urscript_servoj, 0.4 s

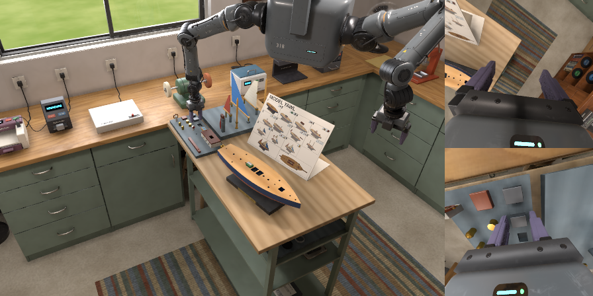R joints 6 70 -120 69 22 -1 46, -58 -600 32, 1 0 -100, -82 57 -1, 44. L joints -23 130 0 128 -62 26 124, 266 428 459, -34 5 -94, 21 98 -3, 94. Torso joints 773. Base. Camera 1525 402 1237, -71 -37 -61, -46 89 0
servoj([0.1063, 1.2141, -2.0961, 1.2012, 0.3921, -0.0149, 0.7950]) # right
rq_move(136) # right
servoj([-0.4083, 2.2689, -0.0028, 2.2375, -1.0829, 0.4552, 2.1643]) # left
rq_move(0) # left
set_torso([0.773])
set_base([0.000, 0.000, 0.0000])

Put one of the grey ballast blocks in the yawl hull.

servoj([0.1068, 1.2163, -2.0957, 1.2047, 0.3919, -0.0153, 0.7937]) # right
rq_move(245) # right
